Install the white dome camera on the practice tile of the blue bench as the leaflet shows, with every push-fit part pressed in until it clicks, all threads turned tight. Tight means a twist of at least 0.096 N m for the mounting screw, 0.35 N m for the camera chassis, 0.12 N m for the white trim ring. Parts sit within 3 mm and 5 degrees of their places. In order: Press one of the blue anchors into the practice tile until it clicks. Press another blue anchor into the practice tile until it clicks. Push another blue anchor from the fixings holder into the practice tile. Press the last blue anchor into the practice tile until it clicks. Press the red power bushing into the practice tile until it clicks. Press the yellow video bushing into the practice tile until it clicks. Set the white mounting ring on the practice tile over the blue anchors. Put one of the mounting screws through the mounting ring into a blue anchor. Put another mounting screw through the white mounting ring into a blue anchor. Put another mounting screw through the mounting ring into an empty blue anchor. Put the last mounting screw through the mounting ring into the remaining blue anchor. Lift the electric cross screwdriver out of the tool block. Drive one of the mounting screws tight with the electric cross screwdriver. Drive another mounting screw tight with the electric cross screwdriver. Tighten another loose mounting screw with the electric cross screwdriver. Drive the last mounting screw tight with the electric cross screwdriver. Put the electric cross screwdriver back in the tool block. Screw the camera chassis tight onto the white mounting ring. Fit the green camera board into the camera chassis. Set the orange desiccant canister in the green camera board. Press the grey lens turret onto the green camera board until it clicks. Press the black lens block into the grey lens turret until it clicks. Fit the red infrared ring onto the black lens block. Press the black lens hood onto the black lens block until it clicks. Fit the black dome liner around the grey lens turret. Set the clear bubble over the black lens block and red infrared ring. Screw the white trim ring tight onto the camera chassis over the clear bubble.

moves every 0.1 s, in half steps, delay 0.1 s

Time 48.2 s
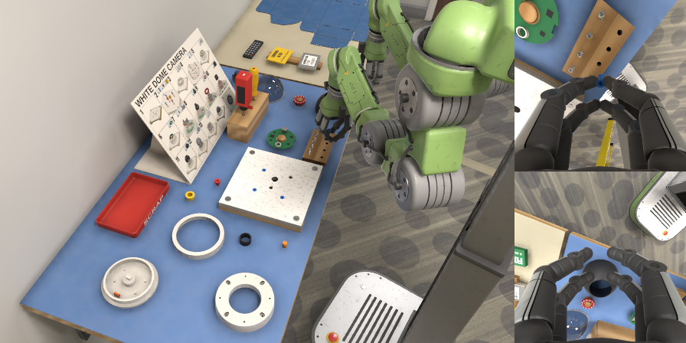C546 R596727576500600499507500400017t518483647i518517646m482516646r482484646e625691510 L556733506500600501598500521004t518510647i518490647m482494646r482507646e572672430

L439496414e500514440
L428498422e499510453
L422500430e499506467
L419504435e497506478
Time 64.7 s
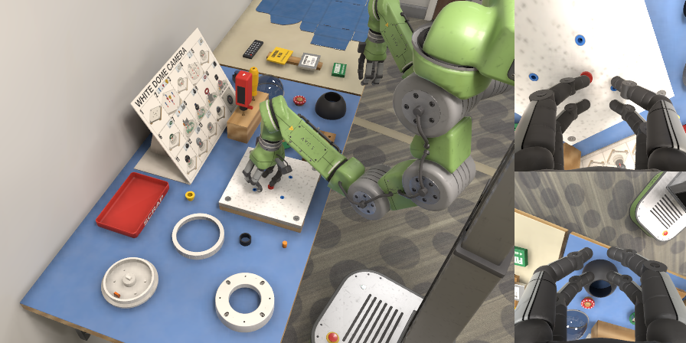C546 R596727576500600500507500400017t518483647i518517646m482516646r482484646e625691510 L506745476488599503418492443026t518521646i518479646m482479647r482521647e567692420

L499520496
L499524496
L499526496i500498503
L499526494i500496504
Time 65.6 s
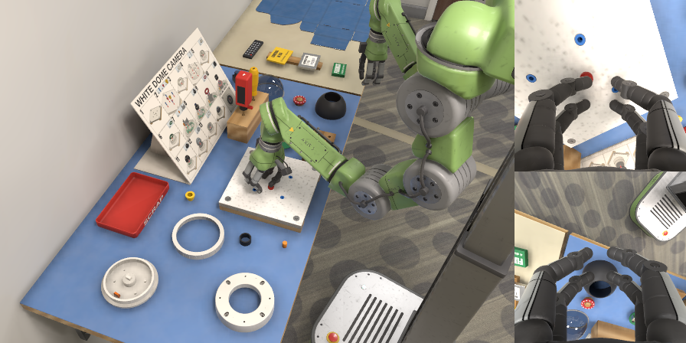C546 R596727576500600500507500400017t518483647i518517646m482516646r482484646e625691510 L506746476489599503418492443023t518521646i518482644m482479647r482521647e567693420

L495508495500500502500t500506500i500484507m500494500r500506500
L491480498i500482506
L475462500502502500500i500481505
L447456500502504500500i500488501
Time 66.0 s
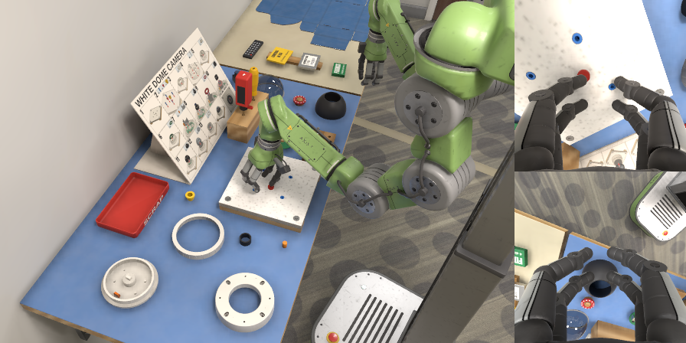C546 R595727576500600500507500400017t518483647i518517646m482516646r482484646e625691510 L504742476490599503418493443044t518526647i518467650m482473647r482527647e565691421

L421466498500510498500t500501500i500503498
L405478497497516495500i500508497
L395490498496520493500i500508497
L390496497497518495500
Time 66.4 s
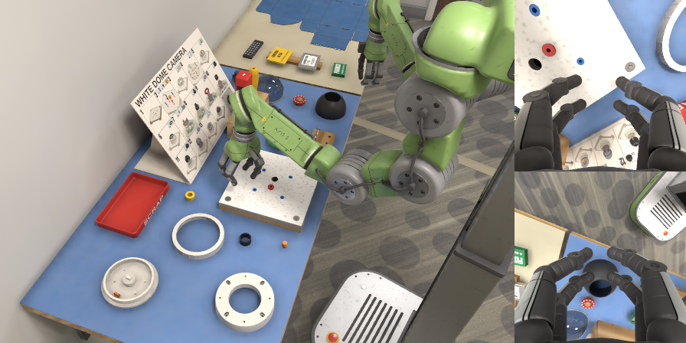C546 R596727576500600500507500400017t518483647i518517646m482516646r482484646e625691510 L485738476494600502412496452041t518527647i518470648m482473647r482527647e550686430

L388502497499518494500i500502499
L390506497499520494500
L399512497497520495500
L413520498498512499500
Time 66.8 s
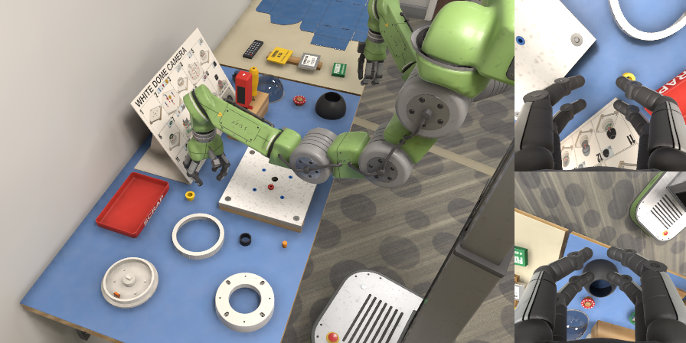C546 R595727576500600500507500400017t518483647i518517646m482516646r482484646e625691510 L460740476501600500406501466039t518527647i518472647m482473647r482527647e530677437

L438528498500506500500
L467536498
L487532497
hold
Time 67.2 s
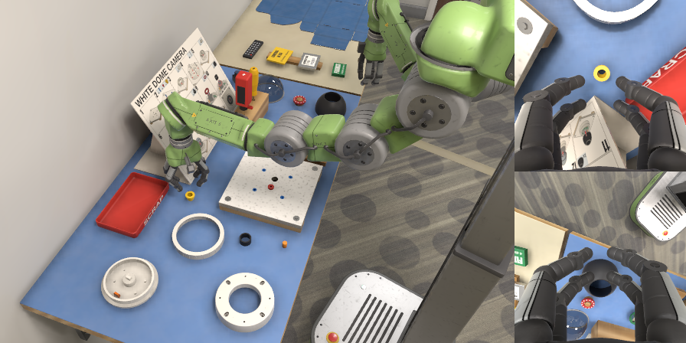C546 R595727576500600500507500400017t518483647i518517646m482516646r482484646e625691510 L453746476501600500406501467039t518527647i518472647m482473647r482527647e520671440

L502504500
hold
hold
L502516500
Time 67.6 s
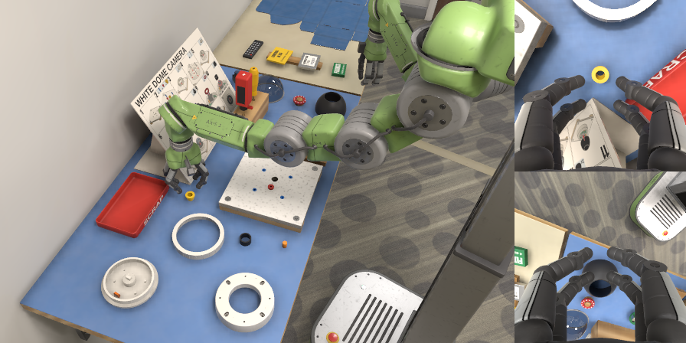C546 R596727576500600500507500400017t518483647i518517646m482516646r482484646e625691510 L453747476500600500406501467039t518527647i518472647m482473647r482527647e520672440

L502530500500500502500
L504536499
L502530500
L502518500
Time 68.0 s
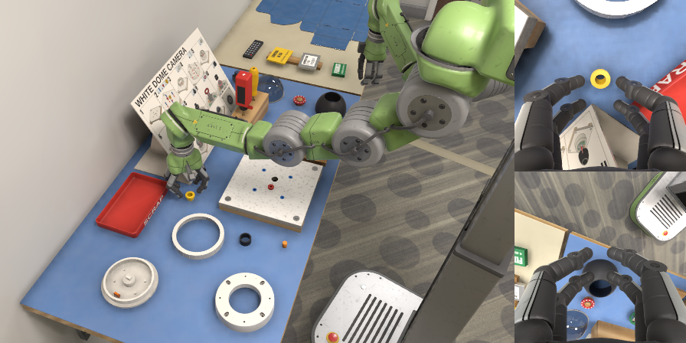C546 R596727576500600500507500400017t518483647i518517646m482516646r482484646e625691510 L453754476500600500406500467039t518527647i518472647m482473647r482527647e519672441

hold
L503498497
hold
hold
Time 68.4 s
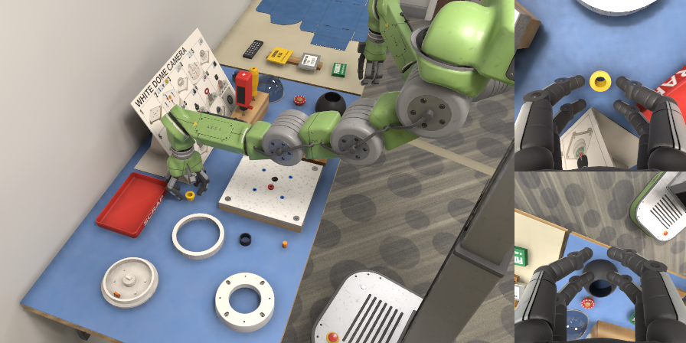C546 R596727576500600500507500400017t518483647i518517646m482516646r482484646e625691510 L453754476500600500406500467039t518527647i518472647m482473647r482527647e519672441

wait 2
Lt500495500i500505500m500505500r500495500
hold
Lt500495500i500505500m500505500r500495500
Lt500495500i500505500m500505500r500495500
Lt500495500i500505500m500505500r500495500
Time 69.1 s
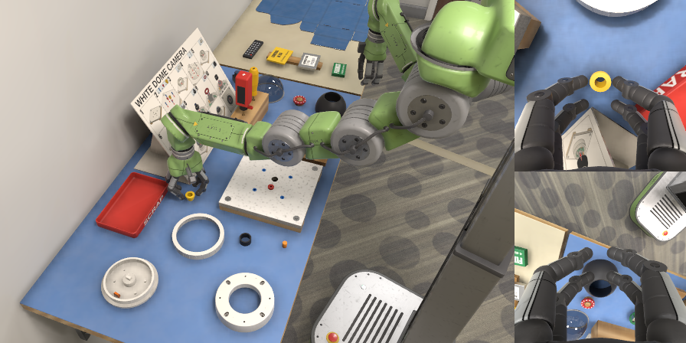C546 R596727576500600500507500400017t518483647i518517646m482516646r482484646e625691510 L453755476500600500406500467029t518522646i518477647m482477647r482523647e519672440

Lt500495500i500505500m500505500r500495500
Lt500495500i500505500m500505500r500495500
Lt500501500i500500499m500505500r500495500
Lm500505500r500495500
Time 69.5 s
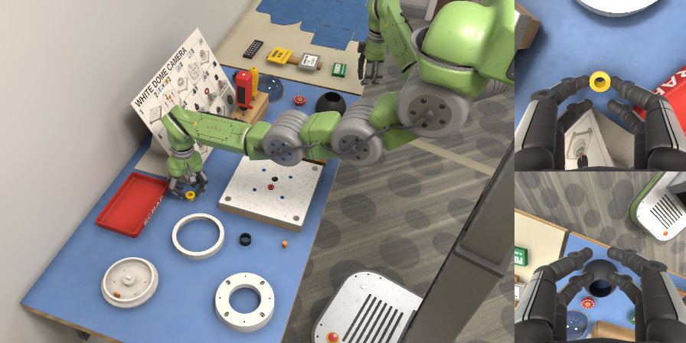C546 R596727576500600500507500400017t518483647i518517646m482516646r482484646e625691510 L453754476500600500406500467023t518518647i518480647m482483647r482517647e519672440

Li500500499m500505500r500495500
Lm500505500r500495500
Lt500499500m500505500r500495500
Lm500505500r500494500
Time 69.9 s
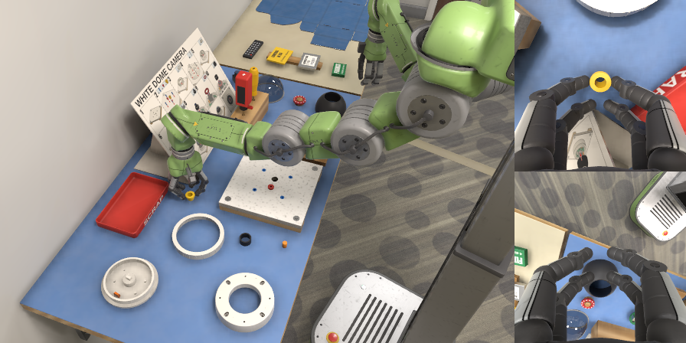C546 R596727576500600500507500400017t518483647i518517646m482516646r482484646e625691510 L453755476500600500406500467025t518520647i518479646m482489647r482512647e519672441

Lm500505500r500494500
Lm500505500r500495500
Lt500496499i500504499m500504498r500496498
Lt500495498i500506498m500505497r500495497
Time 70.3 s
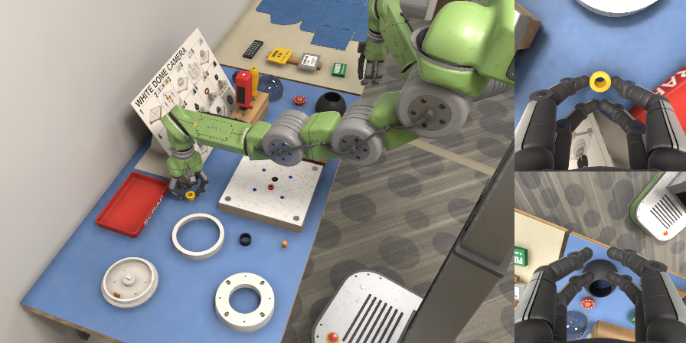C546 R596727576500600500507500400017t518483647i518517646m482516646r482484646e625691510 L453755476500600500406500467024t518519647i518479646m482493647r482507647e519672440

Lt500494498i500507498m500506497r500494497
L504488499
L510470500
L526456504
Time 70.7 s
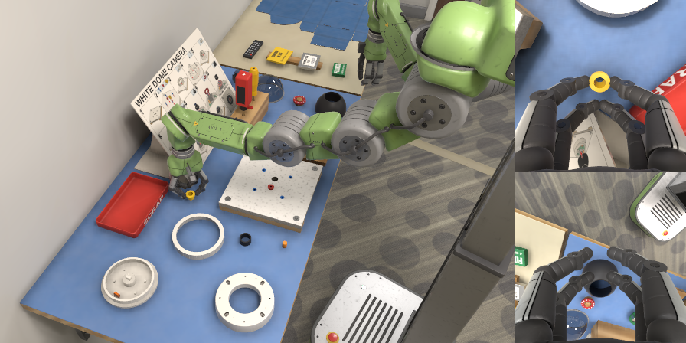C546 R595727576500600500507500400017t518483647i518517646m482516646r482484646e625691510 L454752476500600500406500467022t518518646i518480646m482494646r482506646e521673440

L549454507
L566460509500508500500
L573470512500524498500
L579476514500534498500
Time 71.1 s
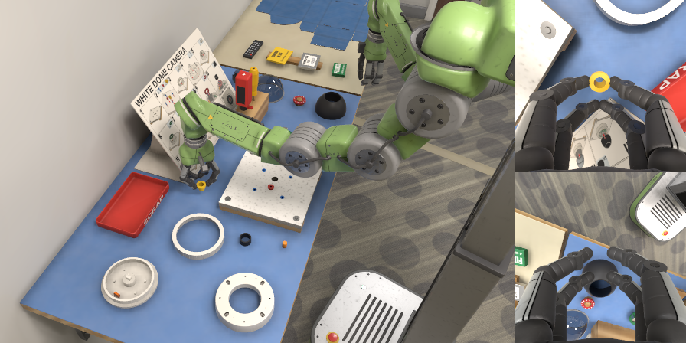C546 R596727576500600500507500400017t518483647i518517646m482516646r482484646e625691510 L465744478499600501403499474022t518518646i518480646m482494646r482506646e532679437

L590480516500536498500e561532490
L601482518500534498500e565532487
L607482518500534498500e565528487
L609482520500534498500
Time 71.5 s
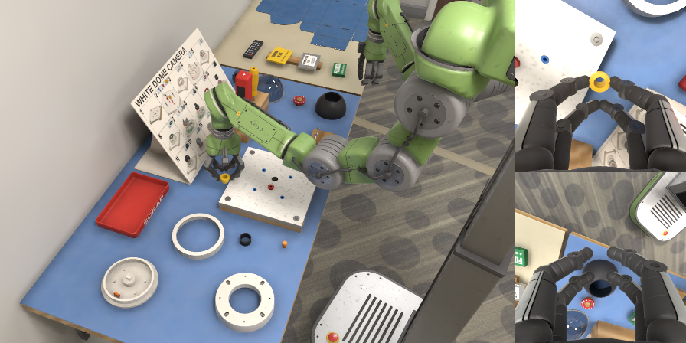C546 R596727576500600500507500400017t518483647i518517646m482516646r482484646e625691510 L485740482499600501400499498022t518518646i518480646m482494646r482506646e546686434

L607484518500534498500
L598488516499534496500
L584492515499536496500
L575500513500530498500
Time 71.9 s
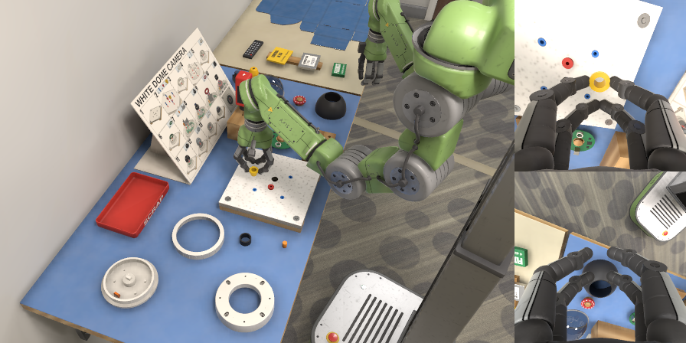C546 R596727576500600500507500400017t518483647i518517646m482516646r482484646e625691510 L507737486499600500403499526022t518518646i518480646m482494646r482506646e558689430

L571510512500518498500
L558518509500508498500
L536524506
L516524500
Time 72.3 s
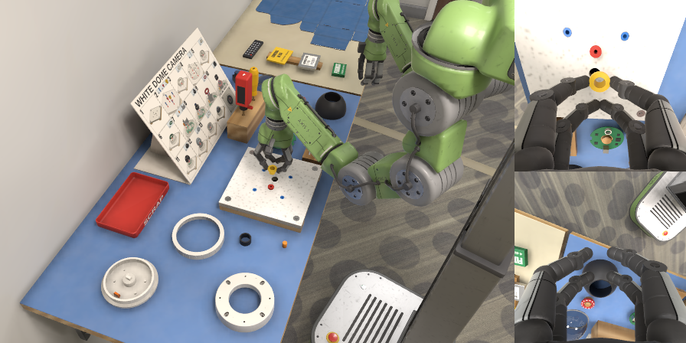C546 R596727576500600500507500400017t518483647i518517646m482516646r482484646e625691510 L516740488499600500405499531022t518518646i518480646m482494646r482506646e563691428

L506516499
L504508499
L504504499
hold
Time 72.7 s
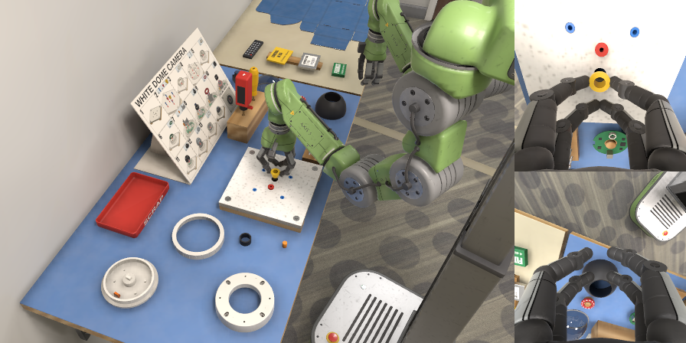C546 R596727576500600500507500400017t518483647i518517646m482516646r482484646e625691510 L517743488500600500405500531022t518518646i518480646m482494646r482506646e564691427

L501500498
hold
hold
L499504496
L499508496502500501500
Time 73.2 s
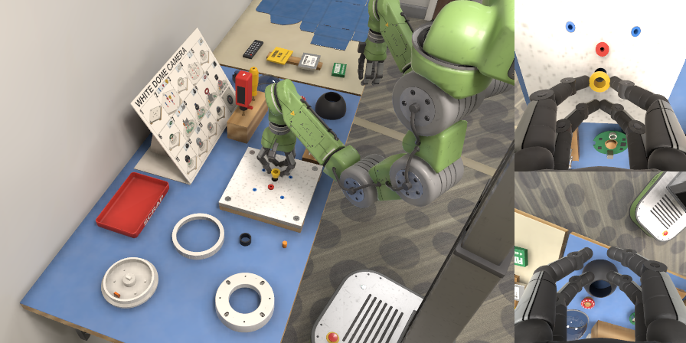C546 R596727576500600500507500400017t518483647i518517646m482516646r482484646e625691510 L517744488500600500405500531022t518518646i518480646m482494646r482506646e564691427

L499512496
L499514496502500501500
L500512498502500500500
L501510498
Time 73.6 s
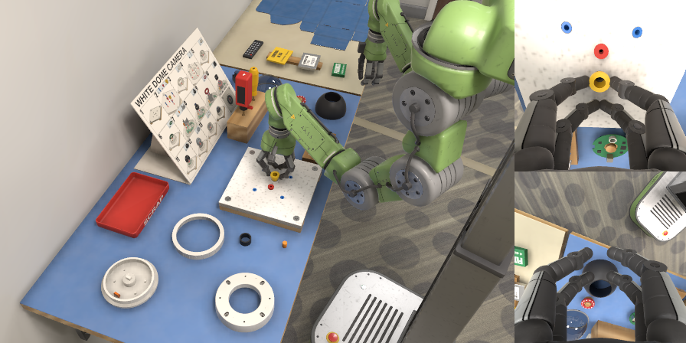C546 R596727576500600500507500400017t518483647i518517646m482516646r482484646e625691510 L517746488499600502405499531022t518518646i518480646m482494646r482506646e564693426

L501506498
hold
hold
hold
Lt500498500i500504499m500503499r500497499
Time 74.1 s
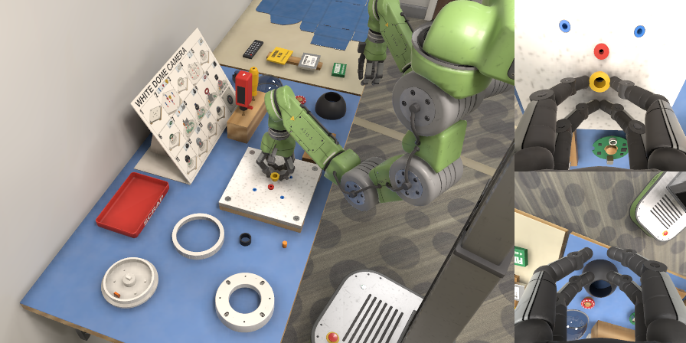C546 R596727576500600500507500400017t518483647i518517646m482516646r482484646e625691510 L517747488500600502405499531022t518518646i518480646m482494646r482506646e564693426

Lt500500501i500501500m500501500r500499500
Lt500501500i500499500m500499500r500501500
Lt500501499i500498500m500498500r500502500
Lt500502499i500497500m500497500r500503500
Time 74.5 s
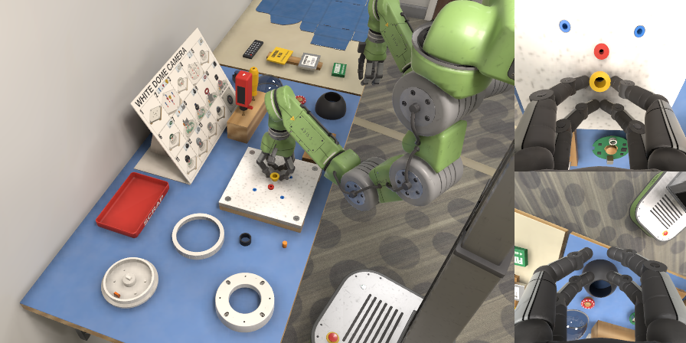C546 R596727576500600500507500400017t518483647i518517646m482516646r482484646e625691510 L517747488500600502405499531025t518519647i518479646m482492647r482507647e564693426

Lt500503500i500497500m500497500r500503500
Lt500508500i500491500m500487500r500513500
Lt500508500i500491500m500483500r500518500
Lt500505500i500494500
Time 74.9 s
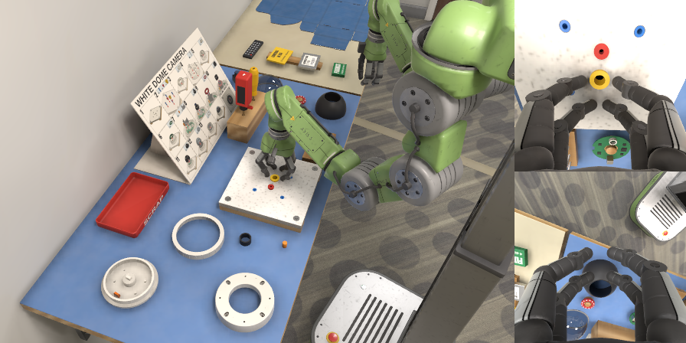C546 R596727576500600500507500400017t518483647i518517646m482516646r482484646e625691510 L517747488500600502405499531038t518526647i518472646m482483647r482517647e564693426

Lt500501500i500499500
Li500503500m500496500
Li500504500
L501496498
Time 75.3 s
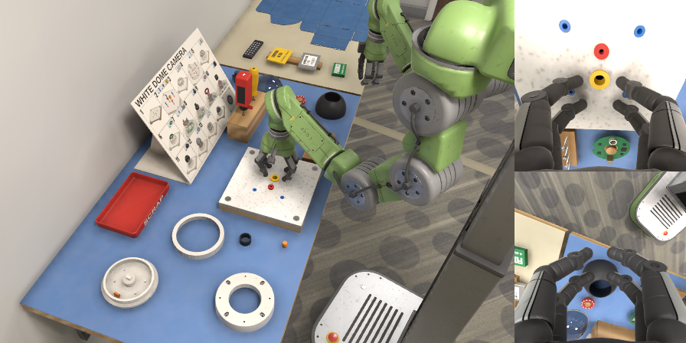C546 R596727576500600500507500400017t518483647i518517646m482516646r482484646e625691510 L517747488500600502405499531040t518527647i518472646m482474647r482527647e564693426

L501488498
L498484499502500501500
L490486500507500503500
L482492502510500506500
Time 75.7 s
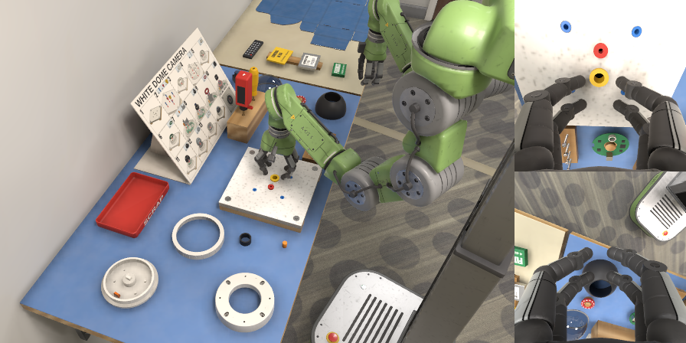C546 R596727576500600500507500400017t518483647i518517646m482516646r482484646e625691510 L516745488499600504405498531038t518527647i518473646m482473647r482527647e564692426

L478496503514500507500
L482504502512500507500
L491512498
L498516499
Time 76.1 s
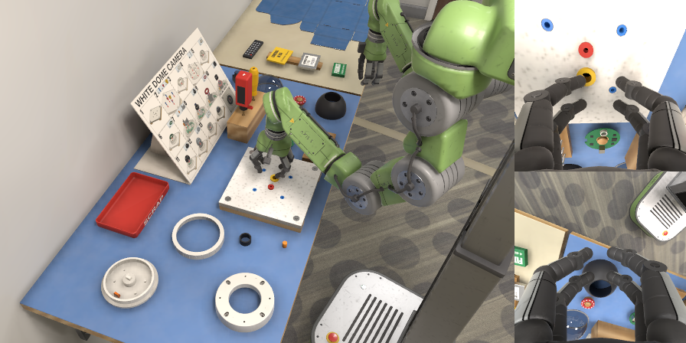C546 R596727576500600500507500400017t518483647i518517646m482516646r482484646e625691510 L512745489494599511405491530037t518527647i518474646m482473647r482527647e565694424

L500518498
L501520496i500497501
L501520496i500495502
L503518495i500493503
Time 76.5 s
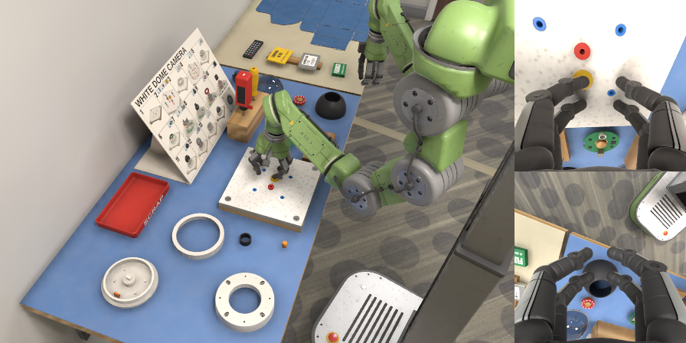C546 R596727576500600500507500400017t518483647i518517646m482516646r482484646e625691510 L512747490494599511405491530033t518527647i518478645m482473647r482527647e565694424

Li500492503
Li500491503
Li500490504
Li500489504
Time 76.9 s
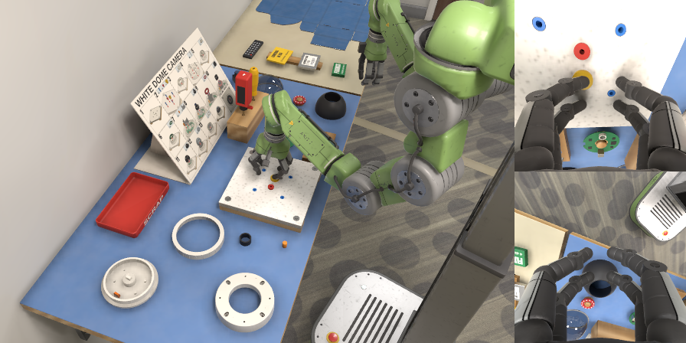C546 R596727576500600500507500400017t518483647i518517646m482516646r482484646e625691510 L512747490495599511405492531033t518527647i518478645m482473646r482527647e564694425

L503518495i500488504
L505522495i500487504
L505524495i500487504
Li500486504
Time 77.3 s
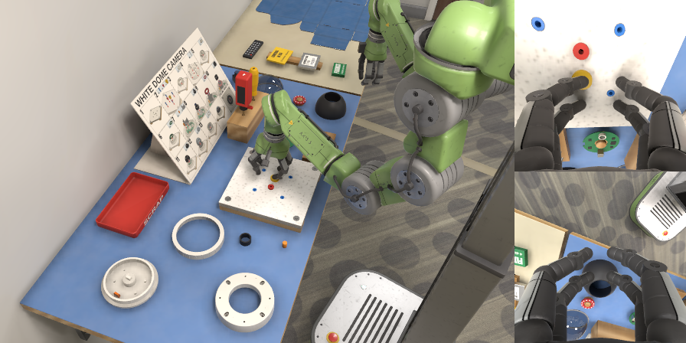C546 R596727576500600500507500400017t518483647i518517646m482516646r482484646e625691510 L512747490495599511405492531034t518527647i518477645m482472646r482527647e564694425

Li500485504
Li500484504m500501501
Li500483504
L504508493t500505500i500475503m500495501r500506500
L501478487t500511500i500467501m500488501r500511500
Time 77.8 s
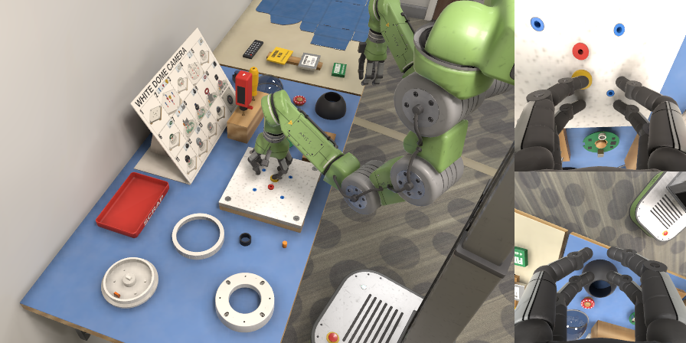C546 R596727576500600500507500400017t518483647i518517646m482516646r482484646e625691510 L512747490495599511405492531034t518527647i518477646m482472646r482527647e564694425

L497458470500500500500t500516500i500458499m500480500r500516500
L497452441t500518500i500452494m500481499r500518499
L496464429500492500500t500518500i500478496m500482499r500519500
L495480433500478498500t500518500i500495500m500483500r500519500
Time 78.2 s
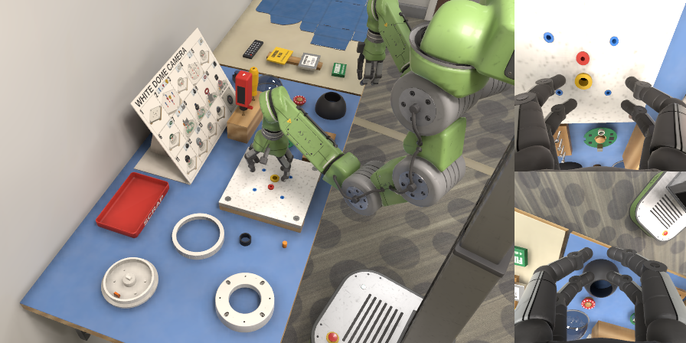C546 R596727576500600500507500400017t518483647i518517646m482516646r482484646e625691510 L510739481495599511405492529100t518548647i518432644m482451647r482547647e567693420

L490490439497468497500t500519500i500501502m500482500r500519500
L486496431497464497500t500519500i500496503m500482500r500519500
L485498417497462497500t500511500i500493501m500485499r500516499
L486496403497464497500t500506500
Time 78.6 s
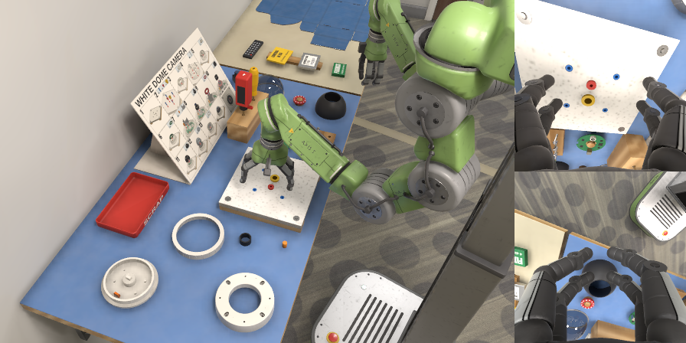C546 R596727576500600500507500400017t518483647i518517646m482516646r482484646e625691510 L508738468495599509401494508123t518569647i518430646m482432647r482568647e570692415

L485496393497464497500t500504500m500497500e525502476
L484496389497464497500t500503499e523502482
L485498391497464497500e520500487
L483498393495464497500e515498492
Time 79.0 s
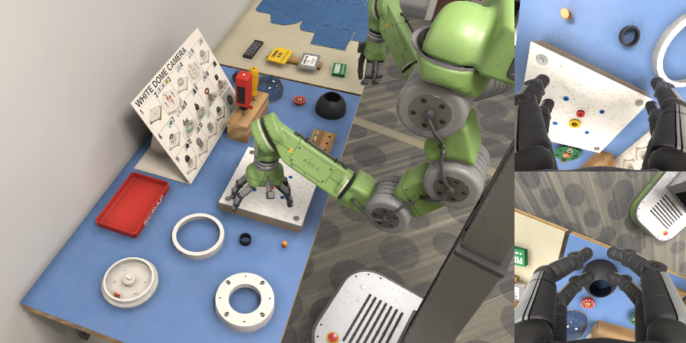C546 R596727576500600500507500400017t518483647i518517646m482516646r482484646e625691510 L505737447496600507402497482126t518574647i518426646m482426646r482575646e576692411

L483500391495464497500e509500496
L483498391495464497500
L483498391495464497500
L483496391495466497500
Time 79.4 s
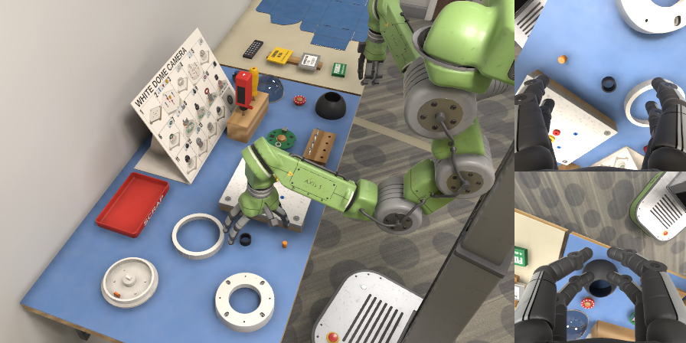C546 R596727576500600500507500400017t518483647i518517646m482516646r482484646e625691510 L501737425497600504409499457126t518574646i518426646m482426647r482575646e577692410

L484498397495464497500
L485500409495464497500
L488502423495464497500
L489502437498464499500
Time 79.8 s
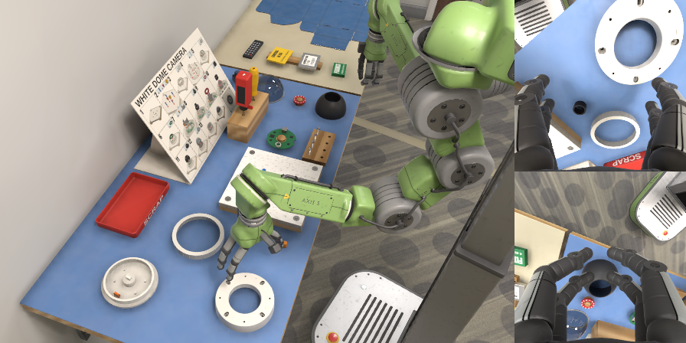C546 R596727576500600500507500400017t518483647i518517646m482516646r482484646e625691510 L498737405499600502423500436126t518574646i518426646m482426647r482575646e573691410

L490508441498472499500
L489520435
L490530441
L495536462498500500500
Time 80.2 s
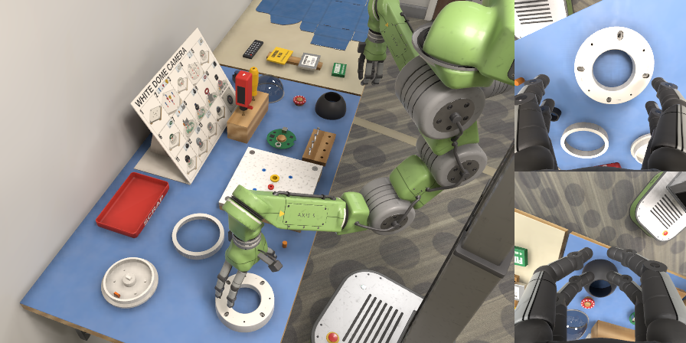C546 R596727576500600500507500400017t518483647i518517646m482516646r482484646e625691510 L495740392500600501434501425126t518574646i518426646m482426647r482575646e568692408

L500530484t500500501
L503516495
hold
hold
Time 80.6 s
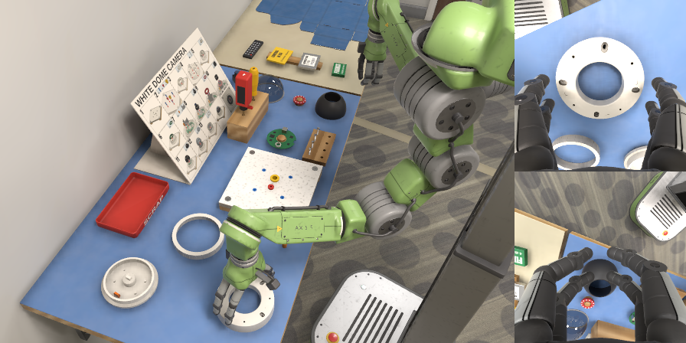C546 R595727576500600500507500400017t518483647i518517646m482516646r482484646e625691510 L495745388500600500434500425126t518575647i518426646m482426647r482575646e568693408

hold
hold
hold
Lt500504497i500495498m500495498r500504498
Lt500513492i500486493m500486493r500514493
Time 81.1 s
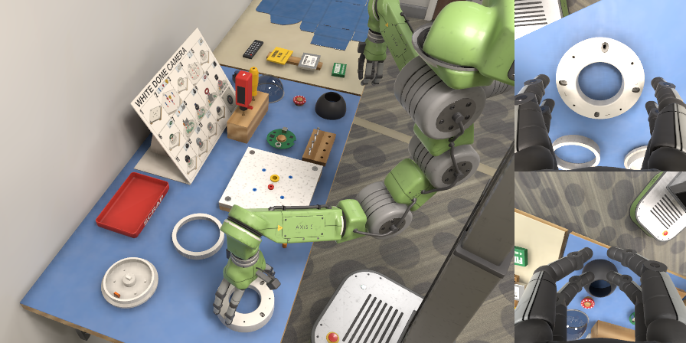C546 R596727576500600500507500400017t518483647i518517646m482516646r482484646e625691510 L495745388500600500434500425126t518575647i518426646m482426646r482575646e568693408

Lt500522484i500477486m500477486r500523486
Lt500523483i500476484m500476484r500524484
hold
hold
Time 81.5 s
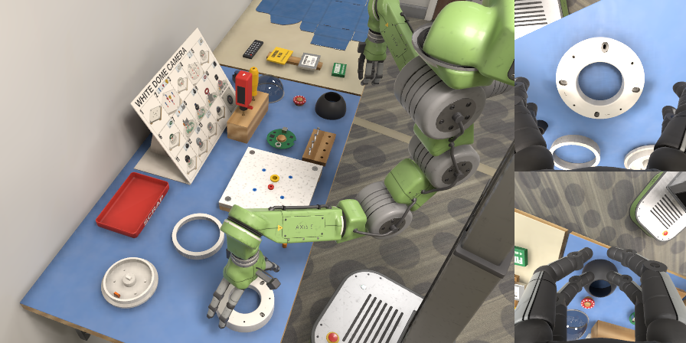C546 R596727576500600500507500400017t518483647i518517646m482516646r482484646e625691510 L495745388500600500434500425126t518600629i518401631m482401632r482599631e568693408

hold
Lt500500499
L501502498t500497502i500503502m500502501r500497502
L500512498t500491507i500509505m500509505r500490506
L500522500t500488510i500513508m500512508r500487509
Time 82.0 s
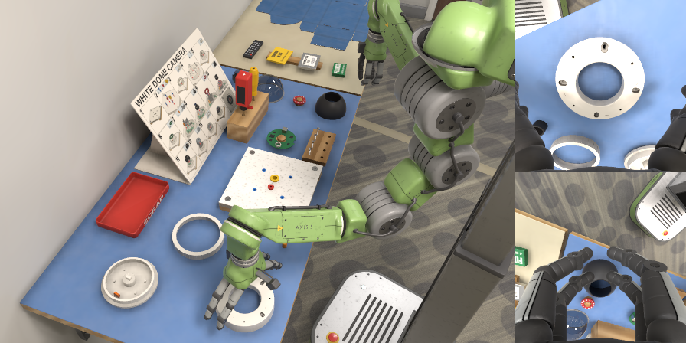C546 R596727576500600500507500400017t518483647i518517646m482516646r482484646e625691510 L495746388500600500434500425126t518598629i518401631m482401631r482599631e568694408

L502530500t500488509i500512508m500512508r500487508
L502532500t500499501i500501501m500501501r500499501
L502528500t500495503i500507504m500507503r500494503
L502522500i500504503m500505503r500496503
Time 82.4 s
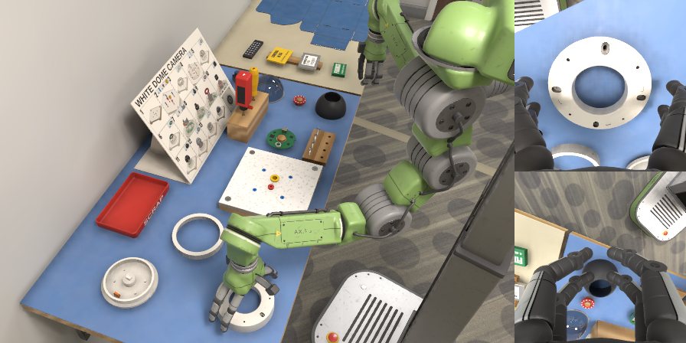C546 R596727576500600500507500400017t518483647i518517646m482516646r482484646e625691510 L495752388500600500434500425126t518590636i518410637m482410637r482590637e569695408

Lt500496503
Lt500502499i500501500m500499500r500499500
L502500500t500498501i500506503m500505502r500494503
Lt500499501i500501501m500501501r500499501
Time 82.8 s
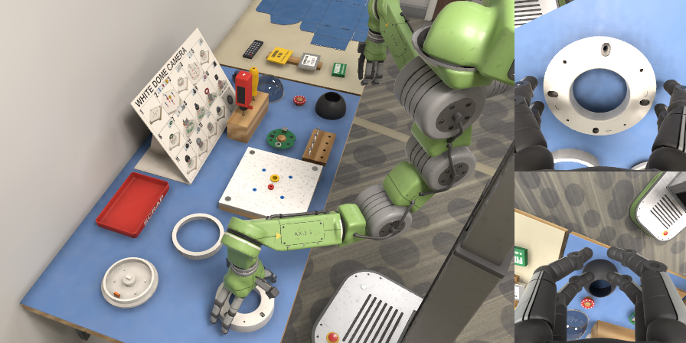C546 R596727576500600500507500400017t518483647i518517646m482516646r482484646e625691510 L495754388500600500434500425126t518586639i518417641m482416640r482583640e569695408

Lt500497502i500505503m500506503r500495503
Lt500500501i500499500m500499500r500501500
Lt500496503i500505503m500504503r500495503
Lt500496503
Lt500494504i500505503m500504503r500495503
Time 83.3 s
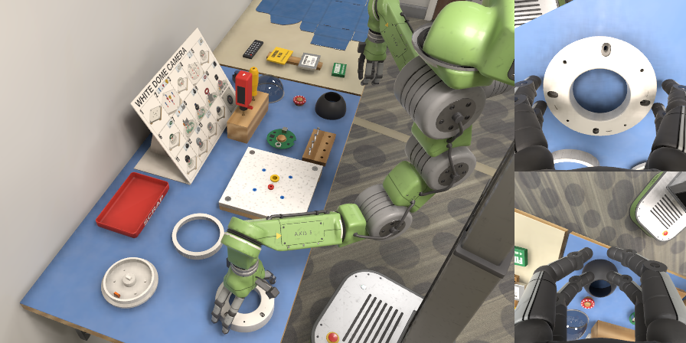C546 R596727576500600500507500400017t518483647i518517646m482516646r482484646e625691510 L495754388500600500434500425126t518583641i518419642m482418642r482581642e569695408

Lt500495503i500505503m500505503r500495503
Lt500496502i500504502m500506503r500496502
Lt500496502i500505502m500506503r500495502
Li500500499m500501501r500499500
